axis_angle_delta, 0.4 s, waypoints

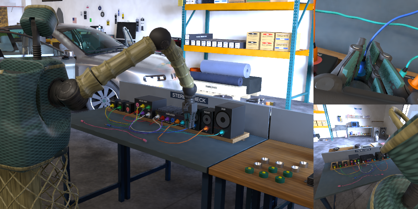R 750 -539 68, 4 -1 -100, 18 98 0, 11. Camera -1292 -1556 711, 83 51 -22, 53 -85 1

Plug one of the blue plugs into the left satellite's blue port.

position: 0.0 0.0 0.0; rotation: -0.55 -0.67 -0.50 0.3; gripper: 3.0
